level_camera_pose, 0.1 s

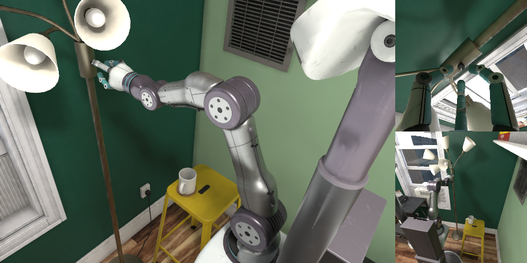R -257 355 777, -77 0 63, -61 26 -75, 29, tips 0 -22 123, 19 11 123, -18 10 123. Camera 1653, 4 59 81, 100 -6 0
R436589444423500563439526425029t500500500i500500500m500500500

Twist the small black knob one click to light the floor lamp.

R432588448423500563439526425030
